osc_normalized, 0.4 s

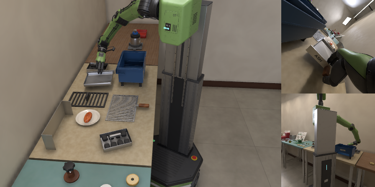R 62 -573 56, 30 -5 -95, 82 53 23, 38, tips 14 22 124, 23 75 125, 7 76 125, -10 42 56. Base. Camera 1240 499 945, -70 -43 -57, -52 85 -1

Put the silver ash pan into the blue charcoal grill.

[0.480, 0.259, 0.088, 0.027, -0.125, 0.280, 0.51, 0.000, 0.000, 0.000, 0.000, 0.000, 0.000, 0.000, 0.000, 0.000, 0.000, 0.000, 0.000, 0.000, 0.000, 0.000]
